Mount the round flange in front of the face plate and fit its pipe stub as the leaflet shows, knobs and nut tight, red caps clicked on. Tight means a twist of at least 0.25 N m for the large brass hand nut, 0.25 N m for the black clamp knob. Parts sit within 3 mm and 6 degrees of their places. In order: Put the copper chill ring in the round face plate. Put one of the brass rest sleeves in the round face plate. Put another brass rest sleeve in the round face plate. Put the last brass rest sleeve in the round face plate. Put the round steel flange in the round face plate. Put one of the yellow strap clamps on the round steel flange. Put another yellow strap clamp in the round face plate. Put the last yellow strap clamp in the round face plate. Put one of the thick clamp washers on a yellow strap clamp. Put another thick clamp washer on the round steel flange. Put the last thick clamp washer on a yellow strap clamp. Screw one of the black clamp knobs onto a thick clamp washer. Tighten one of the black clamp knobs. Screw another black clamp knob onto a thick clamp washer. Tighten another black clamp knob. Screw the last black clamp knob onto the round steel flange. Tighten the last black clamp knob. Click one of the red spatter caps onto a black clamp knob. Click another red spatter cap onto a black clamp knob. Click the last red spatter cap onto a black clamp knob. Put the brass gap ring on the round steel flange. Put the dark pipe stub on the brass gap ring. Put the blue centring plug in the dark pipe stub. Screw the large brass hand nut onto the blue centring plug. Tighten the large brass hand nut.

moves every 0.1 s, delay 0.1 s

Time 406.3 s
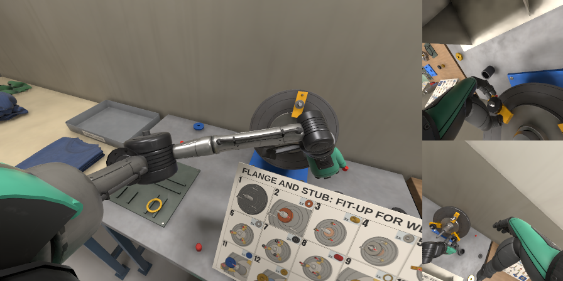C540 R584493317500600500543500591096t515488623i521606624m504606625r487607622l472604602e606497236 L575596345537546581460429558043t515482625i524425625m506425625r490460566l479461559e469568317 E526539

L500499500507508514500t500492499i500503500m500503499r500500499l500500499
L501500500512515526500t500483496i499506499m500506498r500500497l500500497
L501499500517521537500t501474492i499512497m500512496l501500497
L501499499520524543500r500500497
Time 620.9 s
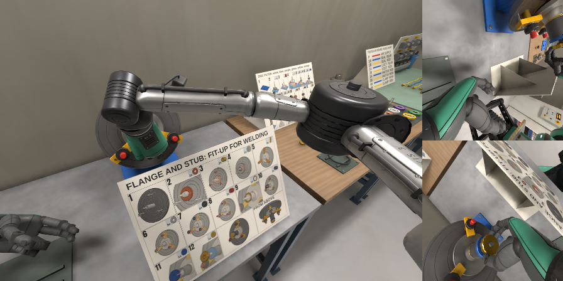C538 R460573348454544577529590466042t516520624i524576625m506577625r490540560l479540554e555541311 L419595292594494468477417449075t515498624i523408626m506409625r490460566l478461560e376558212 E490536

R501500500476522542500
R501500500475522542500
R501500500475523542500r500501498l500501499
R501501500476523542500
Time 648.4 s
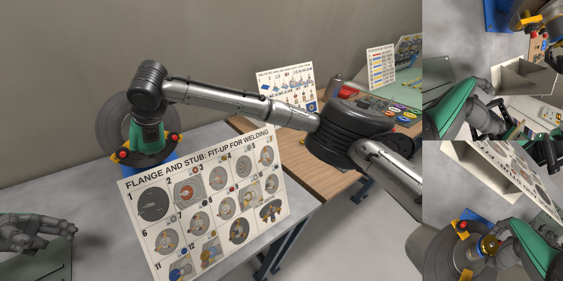C538 R460573349454544577495586449042t514519624i524576625m506576625r490541558l478541553e561548310 L419594292594494468477417449075t515498624i523408626m506409625r490460566l478461560e376558212 E490536

R501501500476522542500
R501501500478521539500r500501499l500501499
R502501500486513524500
R501500500495504509500
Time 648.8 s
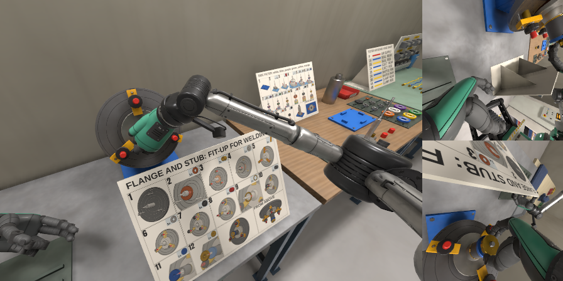C538 R460574349454544577441550437042t514519624i524576626m506576625r490542557l478542552e570561305 L419594292594494468477417449075t515498624i523408626m506409625r490460566l478461560e376558212 E490536

hold
R501500500
hold
hold
R501500500501500499500t502513498i499493499m500493499
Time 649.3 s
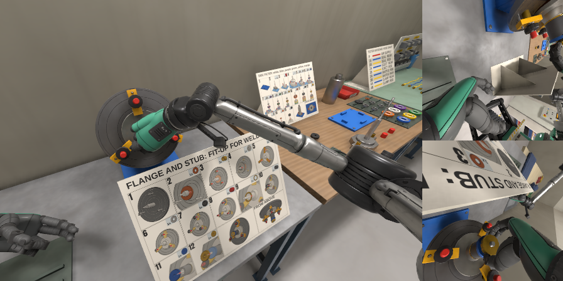C538 R460574349453544577435542437042t514520624i524576626m506577626r490542556l478542551e572563304 L419594292594494468477417449075t515498624i523408626m506409625r490460566l478461560e376558212 E490536

R501500500502499498500t499500500i500499500m500499500
R501500500504496493500t500499500i500501500m500501500
R501500501508493486500t500499500i500501500m500501500
R500500501515486474500t500498500i500502500m500502500
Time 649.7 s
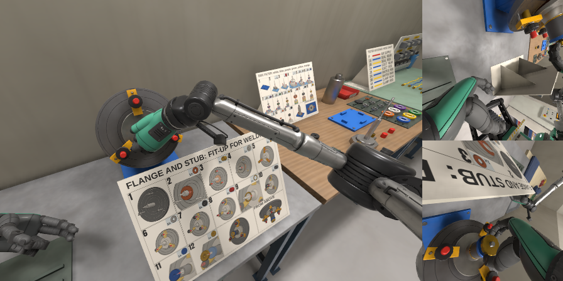C538 R460574349454543577443552437046t514518624i524578626m506579626r490542556l478542551e570560305 L419594292594494468477417449075t515498624i523408626m506409625r490460566l478461560e376558212 E490536

R499499500521481464500t500497500i500503500m500502500
R498498499524478460500t500492500i500507500m500507499r500500503l501498502
R498498499524478459500i499505500m501505499r500499504l500499503
R499499499524478458500t501496500m501502500r500497504l501498505
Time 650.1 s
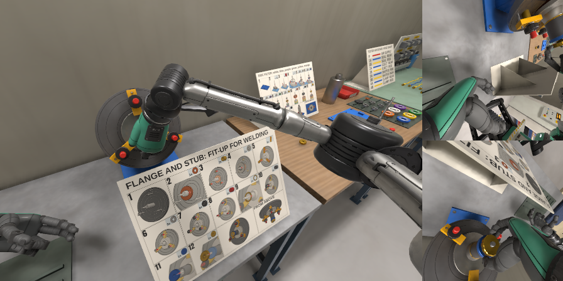C538 R460573349453543577500587451058t514511624i524584626m506585625r490542559l478541553e559546311 L419594292594494468477417449075t515498624i523408626m506409625r490460566l478461560e376558212 E490536

R499499499524478458500r500499505l500499504
R499499499524478458500m500499500r500500504
R499499499525478458500r500501503l500500502
R499500499525478458500r500500502
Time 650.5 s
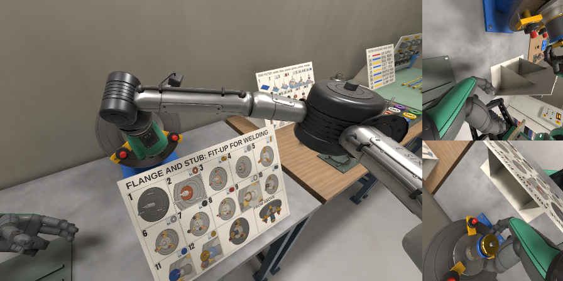C538 R460573349454544577556582487059t515510624i524584626m506584625r490541564l478540557e549536311 L419594292594494468477417449075t515498624i523408626m506409625r490460566l478461560e376558212 E490536

R499500498524478459500r500500502l500500502
R499500498524478459500e476474492
R500501499523479461500l501500501
R500501500515487475500l501499501
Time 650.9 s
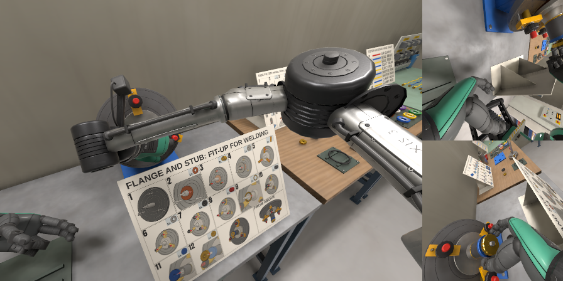C538 R459573349455544577589525538059t515510624i524584626m506584625r490541566l478540559e536522308 L419594292594494468477417449075t515498624i523408626m506409625r490460566l478461560e376558212 E490536

R500500499
hold
hold
Rt500503500i500498500m500497500
R500500500499501502500t500508500i500493500m500492500
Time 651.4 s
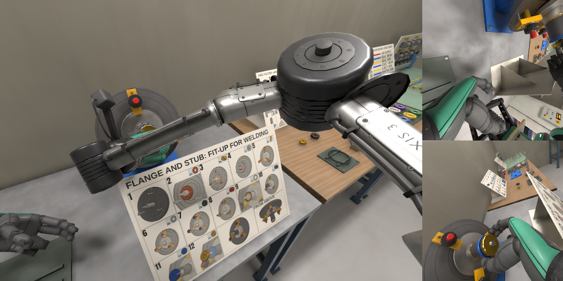C538 R459573348455544578589516542059t515510624i524584626m506584625r490541566l479539560e535521307 L419594292594494468477417449075t515498624i523408626m506409625r490460566l478461560e376558212 E490536

R500499500496504507500t500512500i500489500m500488500
R500499500492508514500t500501500i500500499m500499500
R500499500485513525500t500504499i500500499m500498499r500500499l500500499
R500500500479518535500t501513497i499495499m500493497r500500497l500500497
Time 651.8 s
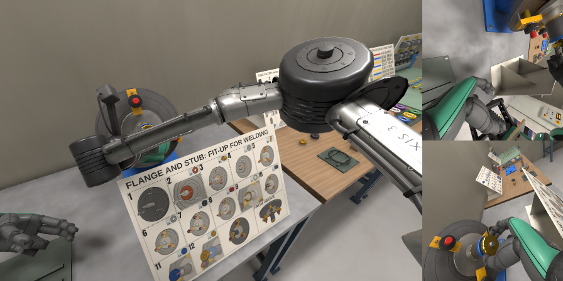C538 R459573348455544578589532533047t515517625i524579625m507579626r490541566l479539560e537525308 L419594292594494468477417449075t515498624i523408626m506409625r490460566l478461560e376558212 E490536

R501499501476522540500t502523495i499489499m499488497l501500497
R501499501476523542500i499489499r500500497
R502500501476523542500t503523495i499486498m500486497r500500497l501501497
R502500501476522541500t503524494m500486497
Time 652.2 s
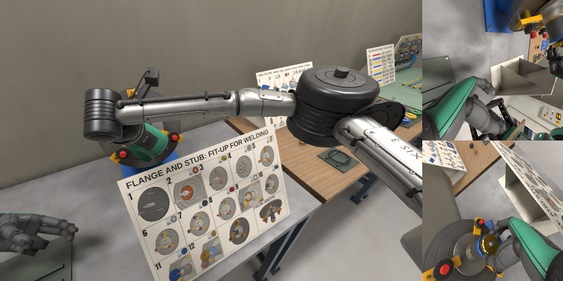C538 R459573349455544578558581488042t514520624i524578625m506577625r490540562l479539557e548535311 L419594292594494468477417449075t515498624i523408626m506409625r490460566l478461560e376558212 E490536

R502500501476522541500r500500497l500500498
R502500501476522542500r499500497l500500498
R502501501476522542500e534533494
R502501501476522542500t505525494r500501498l500501498
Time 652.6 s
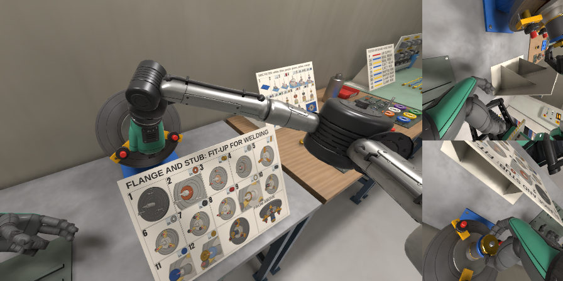C538 R460573349454544577495585448042t513520624i524577625m506576625r490540559l479540553e561548310 L419594292594494468477417449075t515498624i523408626m506409625r490460566l478461560e376558212 E490536

R501501501476522542500
R501501501478520539500
R502501500486513525500r499501499l500501499
hold
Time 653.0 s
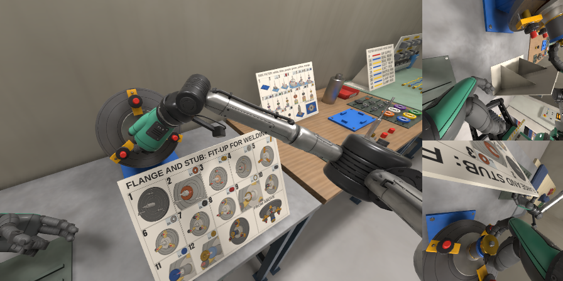C538 R460573349454544577438546437042t514520624i524577625m506576625r490541557l479541552e571562304 L419594292594494468477417449075t515498624i523408626m506409625r490460566l478461560e376558212 E490536

hold
R501501500r500501499
Rt503519496i499490499m500490498
Rt501506499i500497499m500496499
R501501500502498497500t500499500i500501500m500501500r500499500
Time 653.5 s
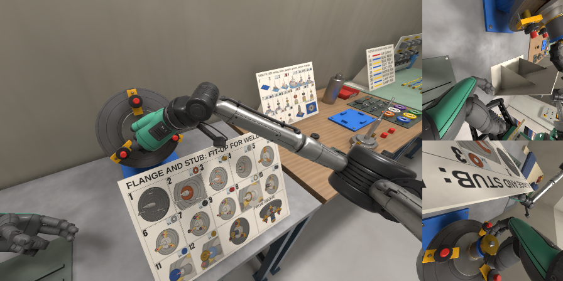C538 R460573349454543577435542437042t514520624i524577626m506577626r490542556l478541551e572563304 L419594292594494468477417449075t515498624i523408626m506409625r490460566l478461560e376558212 E490536

R501501500505496492500t500499500i500501500m500501500
R500501500508492486500t500498500i500501500m500501500
R499500500515486475500t500498500i500502500m500501500
R499499500521481465500t500493500i500505500m500504500r500500502l500499501
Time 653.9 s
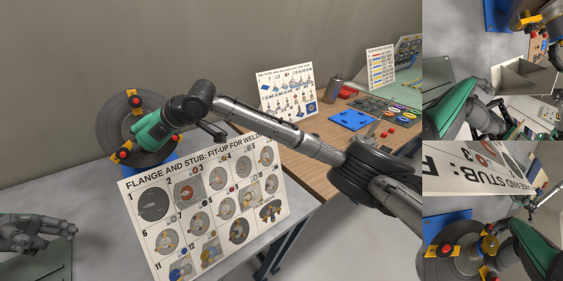C538 R460574349453544577447556436047t514518624i524579625m506580626r490541556l478541551e568557307 L419594292594494468477417449075t515498624i523408626m506409625r490460566l478461560e376558212 E490536

R499498500524478459500t501492500i500505500m500506499r500499504
R498499499524478458500t501494500i500502500m500504499r500499503l501498505
R498499499525478458500m500501500r500499506l501499504
R499499499525478458500
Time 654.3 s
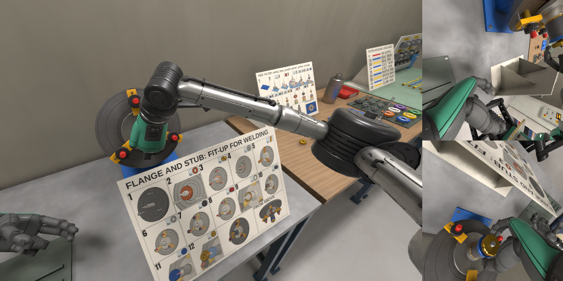C538 R460573349454543577509589455059t515510624i524584625m506585625r490540560l479539554e555542311 L419594292594494468477417449075t515498624i523408626m506409625r490460566l478461560e376558212 E490536

R500499499524478458500r500500504l500500502
R499499499524478458500
R499500498524478458500r500500502l500500502
R499500498524478459500
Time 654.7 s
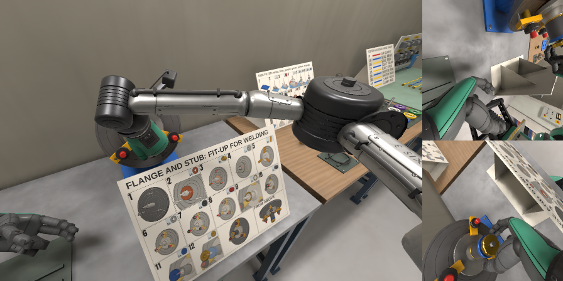C538 R460573349454544577562578493059t515510624i524584625m506584626r490540565l479539557e546533311 L419594292594494468477417449075t515498624i523408626m506409625r490460566l478461560e376558212 E490536

R499500498525478459500l500500502
R499501499523479461500
R500501499515487475500
hold
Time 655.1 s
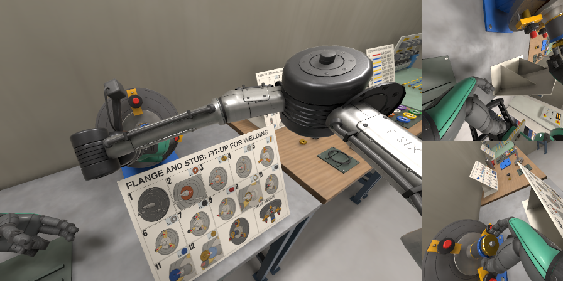C538 R459573349455544578589520541059t515510624i524584625m506584626r490540566l478539559e535523307 L419594292594494468477417449075t515498624i523408626m506409625r490460566l478461560e376558212 E490536

hold
R500500500
Rt500503500i500497500m500497500
Rt500509500i500492500m500491500
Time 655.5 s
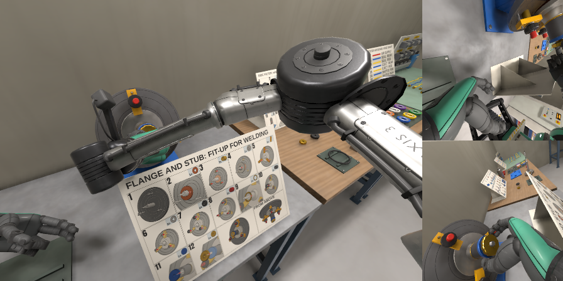C538 R459573349455544578589517542058t515510624i524583625m506583626r490540566l478539559e535523307 L419594292594494468477417449075t515498624i523408626m506409625r490460566l478461560e376558212 E490536

R500500500498501502500t500504500i500495500m501494500
R500500500496504507500t501508500i499497500m500497499r500500499l501500499
R500499500492507513500t501515498i499494499m500494498r500500497l501500497e504503502
R500499500485513525500t502523495i499489498m500489497
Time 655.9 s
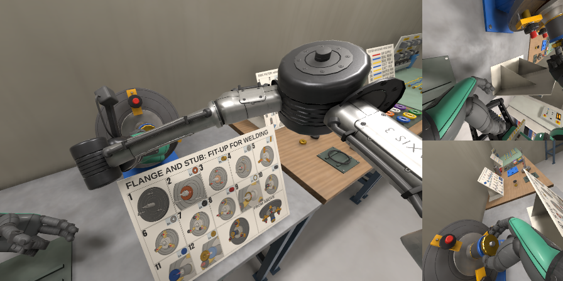C538 R459573349455544578589527536044t515519624i524578625m506578625r490540565l479539558e536524308 L419594292594494468477417449075t515498624i523408626m506409625r490460566l478461560e376558212 E490536

R500499500479519536500t502522495i499489498m500489497r500500497l501500497
R501499500476522540500t503523494i498485497m500485496r500500497
R501499501476522541500r500500497l500500498
R501500501476522541500i498486498r500500497l500500498
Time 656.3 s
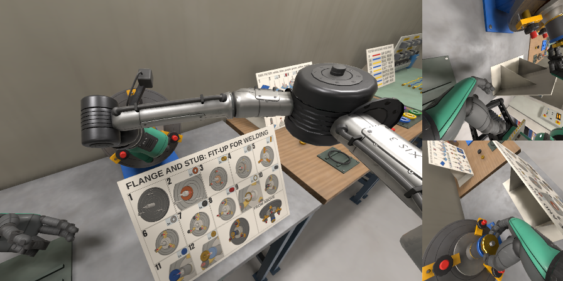C538 R459573349455544577564576494042t515520624i524577625m507577625r490540561l479539555e544532310 L419594292594494468477417449075t515498624i523408626m506409625r490460566l478461560e376558212 E490536

R501500500476522542500t502524494m499486497r500500497l500500498
R501500500476522542500
R501500500476522541500r500501498l500501498
R501500500476522541500
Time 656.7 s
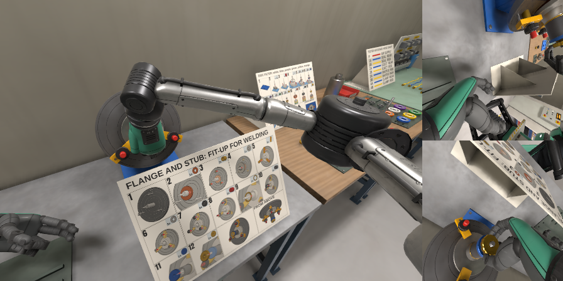C538 R459573349454544577503588452042t515519624i524576625m506576625r490540558l479540553e557545311 L419594292594494468477417449075t515498624i523408626m506409625r490460566l478461560e376558212 E490536

R501500500476522541500
R501501500476522541500r499501499l500501499e533537486
R501501500478520539500
R501500500486513525500
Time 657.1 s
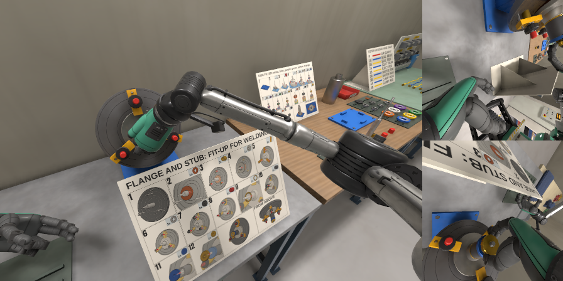C538 R460574349454544577442550436042t515520624i524576625m506577625r490541557l478541551e570561305 L419594292594494468477417449075t515498624i523408626m506409625r490460566l478461560e376558212 E490536

Rr500502499l500501500
hold
hold
Rt501513498i499493499m500493498
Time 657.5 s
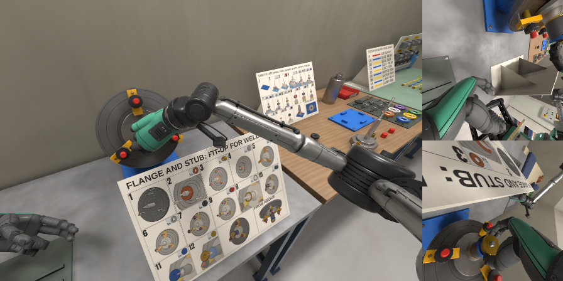C538 R460574349454544577435543437042t515520624i524576625m506577625r490543556l478542551e572563304 L419594292594494468477417449075t515498624i523408626m506409625r490460566l478461560e376558212 E490536

R500500500502499498500t499500500i500500501m500500501r500499500
R500500500505496493500t500499500i500501500m500501500
R500500500508492487500t500499500i500501500m500501500
R500499500514486475500t500498499i500502499m500502499
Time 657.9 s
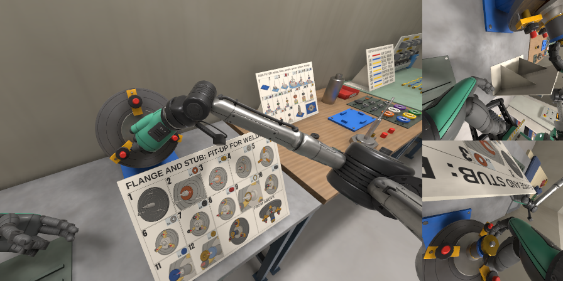C538 R460574349453543577443552437046t515517624i524578626m506579626r490542556l478542551e570560306 L419594292594494468477417449075t515498624i523408626m506409625r490460566l478461560e376558212 E490536

R499499500521481465500t499498500i500503500m500503500
R498498500524479459500t500492500i500507500m500508500r500499504l500499501
R499499499524478458500t500493500i500505500m500506500l501498505
R499499499524478458500i500502500m500501500r500499507l500499503
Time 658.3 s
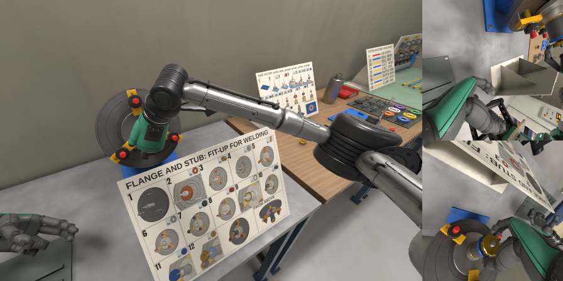C538 R460573349453543577501587451059t515511624i524584626m506585626r490541559l478541553e558545311 L419594292594494468477417449075t515498624i523408626m506409625r490460566l478461560e376558212 E490536

R500499499524478458500t500499500l501499505
R499499499524478458500r500500504l501499504
R499499499524478459500r500500502
R499500499525478459500r500500502l500500502
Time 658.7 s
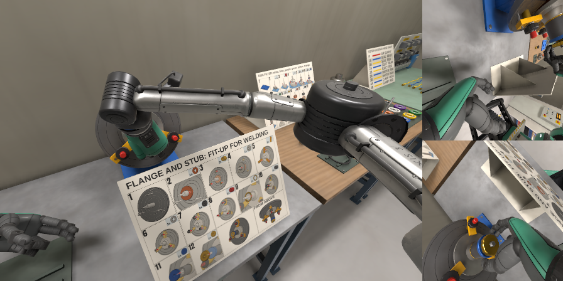C538 R459573349454544577556582487059t515510624i524584626m506584626r490540565l479539558e548536311 L419594292594494468477417449075t515498624i523408626m506409625r490460566l478461560e376558212 E490536

R499500499525478459500l500500501
R499500498524478459500
R499501498523480461500
R500501499515487475500
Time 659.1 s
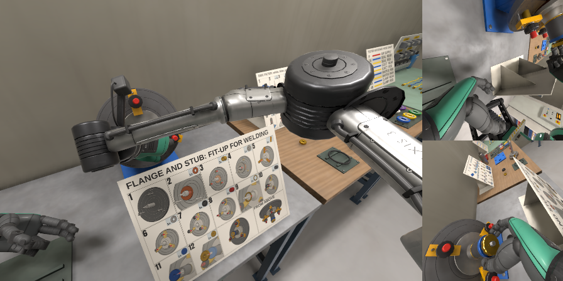C538 R459573349455544578589526538059t515510624i524584626m506584626r490540566l479539559e536524308 L419594292594494468477417449075t515498624i523408626m506409625r490460566l478461560e376558212 E490536

hold
hold
hold
R500500500499501501500t500506500i500495500m501494500
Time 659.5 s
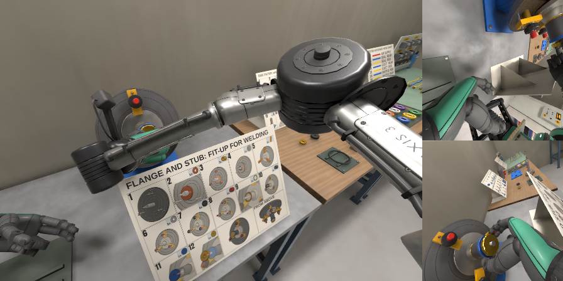C538 R459573349455544578589516543059t515510624i524584626m506584626r490540566l479539559e535523307 L419594292594494468477417449075t515498624i523408626m506409625r490460566l478461560e376558212 E490536

R500500500499502502500t500512500i500490500m501488500
R500500500496504507500t500511500i500489500
R500499500492507514500t501503500i500500499m500499499r500500499
R499499500485513525500t502510498i499497499m499495497r500500497l500500498e510508504
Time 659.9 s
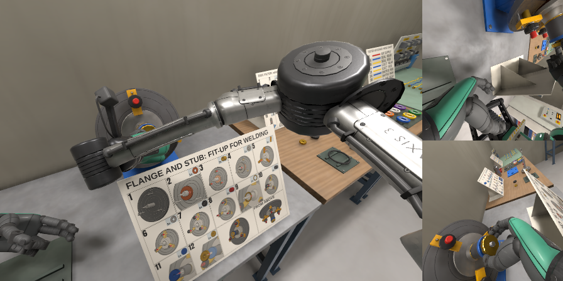C538 R459573349455544578589528536045t514517624i524577626m507577626r490540566l479539559e536524308 L419594292594494468477417449075t515498624i523408626m506409625r490460566l478461560e376558212 E490536

R499499500480518534500t503520495i499492498m499491496
R501499500477521539500t503521495i499490499m499489497r500500497l501500497
R502499500476522541500t502523495i499485498m500485497r500500497
R502499501476522541500r500500497l501501498
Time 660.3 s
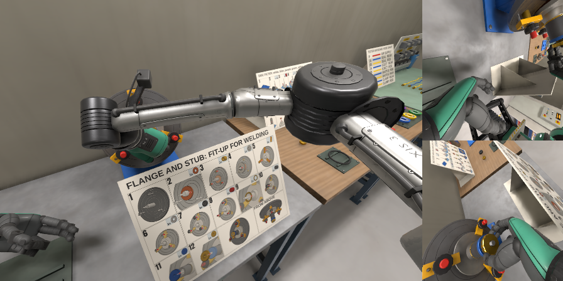C538 R459573349455544578565576495042t515520624i524577625m506577625r490540562l479539556e544532310 L419594292594494468477417449075t515498624i523408626m506409625r490460566l478461560e376558212 E490536

R502499501476521540500t502524494r500500497l500500498
R501500500477521540500r500500497l500500498
R501500500477522540500
R502500500477522541500r500501498l500501498
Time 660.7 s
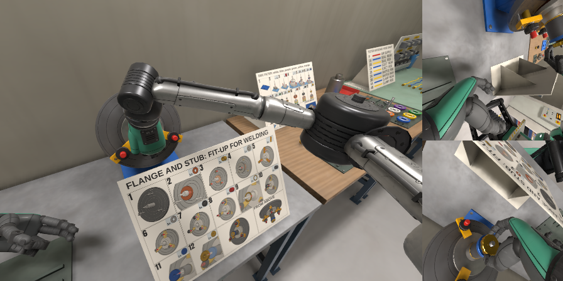C538 R459573349454544577515590458042t514519624i525576625m506576625r490540559l479540554e553541311 L419594292594494468477417449075t515498624i523408626m506409625r490460566l478461560e376558212 E490536

R502500501478520538500
R502500500486512524500
R501500500495504509500t505525493r499501499l500501499
hold
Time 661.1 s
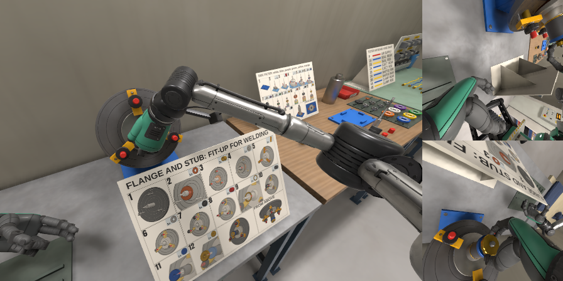C538 R459574349454544577466571439041t513520624i524576625m506576626r490541557l478541552e565554308 L419594292594494468477417449075t515498624i523408626m506409625r490460566l478461560e376558212 E490536

R501500500501500500500
Rt504525494r500501499
hold
Rt503519496i498490498m500490497
R501500500501499499500t501507499i499497499m500496499
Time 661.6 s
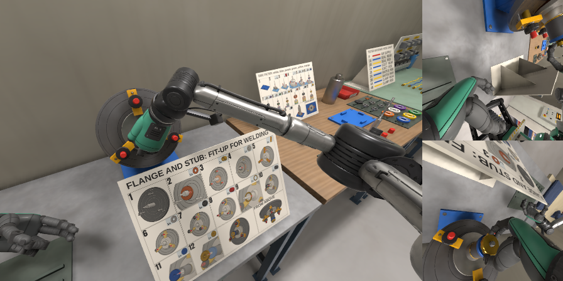C538 R460574349454544577466572439042t514519624i524576625m506576626r490542556l478542551e565554308 L419594292594494468477417449075t515498624i523408626m506409625r490460566l478461560e376558212 E490536

R501500500502499498500t500499500i500501500m500501500r500499500
R501500500504496493500t500499500i501501500m500501500
R501500500508493486500t500499500i501502500m500502500
R500499500515487475500t500498500i500502500m500502500
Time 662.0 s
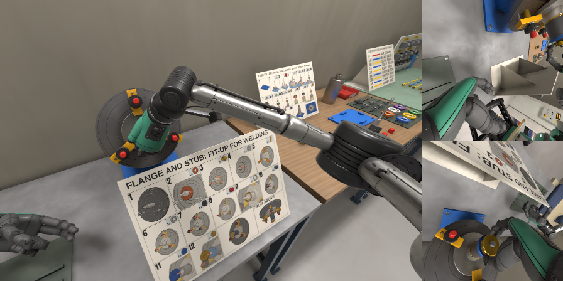C538 R460574349454544577473576441046t514517624i525578625m506578626r490541556l478542551e564553309 L419594292594494468477417449075t515498624i523408626m506409625r490460566l478461560e376558212 E490536

R498499499520481466500t500494500i500505500m500505500r500500502l500499501
R498499499523478461500t501492500i499505500m500506500r500499504l500499504
R498499499524478459500t501495500m500503500r500498504l500499503
R499499499524479459500r500499506l501499505
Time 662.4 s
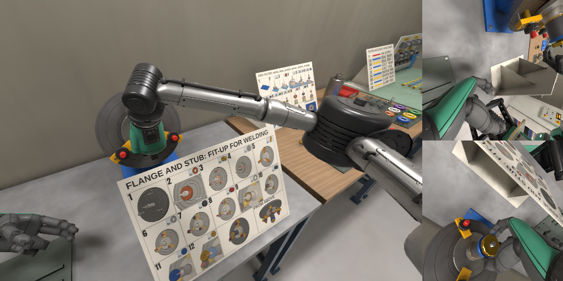C538 R459574349453544577536589472059t515510624i524584625m506584626r490540560l478540554e551539311 L419594292594494468477417449075t515498624i523408626m506409625r490460566l478461560e376558212 E490536

R499499499524479459500r500500504l501499504
R499499499524479460500r500501503l501499504
R499500499524478460500r500500502l500500502e474473493
R499501498524478459500r500500502l500500501
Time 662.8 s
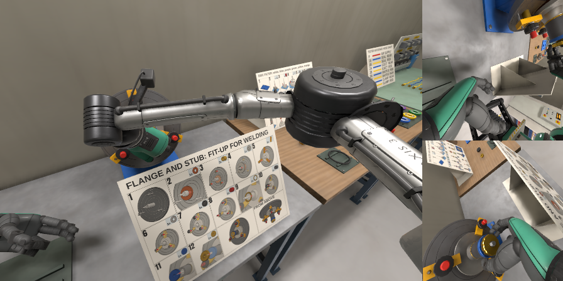C538 R459574349454544577582555518059t515510624i524584625m506584626r490540565l479539559e540528309 L419595292594494468477417449075t515498624i523408626m506409625r490460566l478461560e376558212 E490536

R500500498522480462500
R500501498514488476500
hold
hold
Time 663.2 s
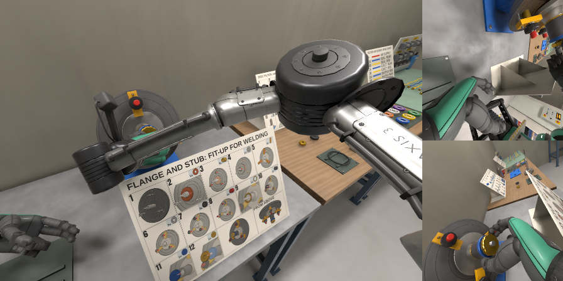C538 R459574349455543578589517542059t515510624i524584625m506584626r490540566l479539559e535523308 L419595292594494468477417449075t515498624i523408626m506409625r490460566l478461560e377559213 E490536

hold
R500500500t500506500i500494500m500494499
Rt500512500i500489500m500488499
Rt500512500i500488500m500488500
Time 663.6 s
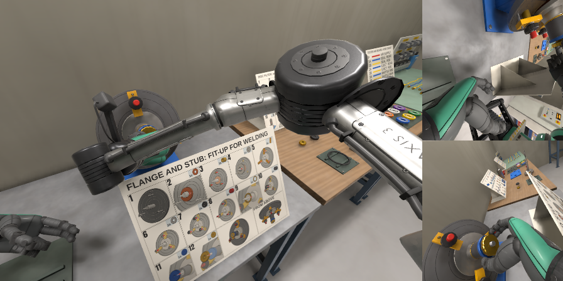C538 R459574349455544578589517542048t515516624i524578625m506578625r490540566l479539559e534523307 L419595292594494468477417449075t515498624i523408626m506409625r490460566l478461560e376559212 E490536

Rt500501500i499500500m500499500
Rt501513498i499495499m500495498r500501498l500500499
Rt502528493i499488498m500488496r500500497l501500497
Rt503534490i499483497m500484495r500500497
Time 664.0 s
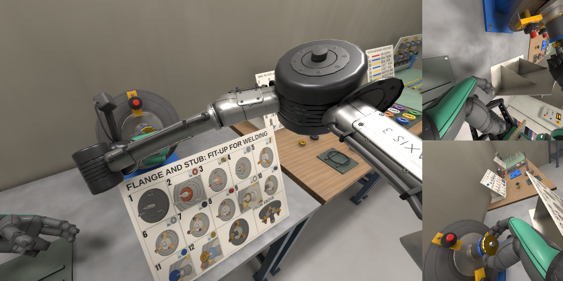C538 R459574349455544578589517542043t515519624i524577625m506577625r490540564l479539558e534523307 L419595292594494468477417449075t515498624i523408626m506409625r490460566l478461560e376559212 E490536

Rt503531490i498483496r500500497l501501497
Rt503535488i498479495m499479493r500500497
Rr500500497l500500498
Rt502534488r500500497l500500498
Rt502531490i498481496m500481495l500500498
Rt501524493i498485497m500485496r500501497l500501498
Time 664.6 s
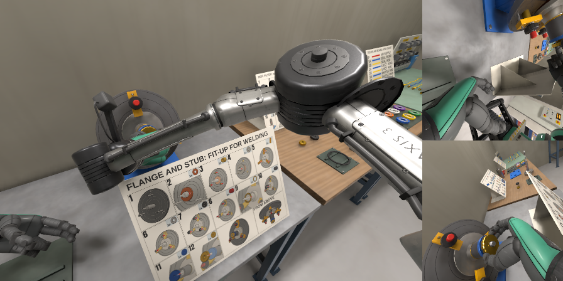C538 R459574349455544578589517542041t516520624i524576625m506577625r490540559l479540553e534523307 L419595292594494468477417449075t515498624i523408626m506409625r490460566l478461560e376559212 E490536

R500500500495504508500l500501498
R500500500486512523500t501528492i498484497m500483495
R500500500479519535500t502532490i498482496m500482494r499501499l500501499
R500500500477521539500t502531491m500482495l500501499
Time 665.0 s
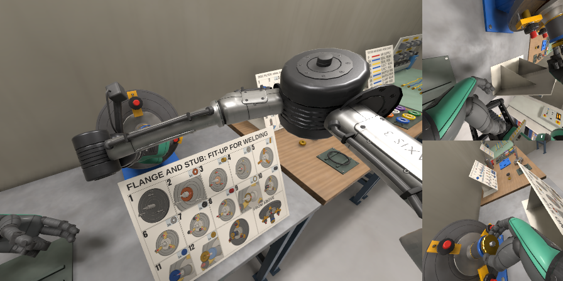C538 R459574349455544578585548522041t515520624i525576625m507577625r490541557l478541551e538528309 L419595292594494468477417449075t515498624i523408626m506409625r490460566l478461560e376559212 E490536

R500500500482517531500t503532490r500501499
R500500500490508516500t503535488i497481495m499480493r500502499
Rt503532490i497483496m499482494
R499500499500500500500t503529492i497485497m499484495
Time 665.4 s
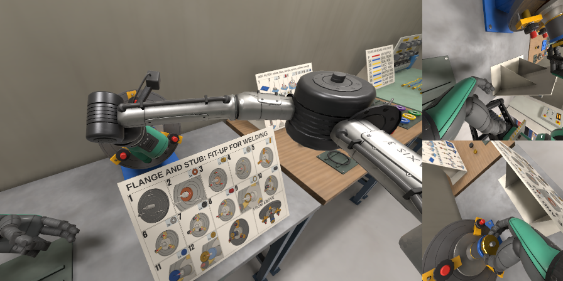C538 R459574349454544577570572500041t514520624i525575625m507576625r490543556l478542551e543532310 L419595292594494468477417449075t515498624i523408626m506409625r490460566l478461560e376559212 E490536

Rt504532490i497483496m498482494
Rt505536488i497481496m498480494
R500500499495505509500
R500500500485514526500
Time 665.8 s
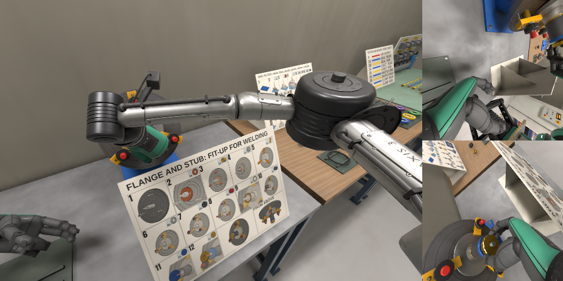C538 R459574349455544578566575496041t515520624i524575625m506576625r490543556l478542551e544533311 L419595292594494468477417449075t515498624i523408626m506409625r490460566l478461560e376559212 E490536

R500500500482516530500
R500500500489509517500
R499500500497502505500
hold
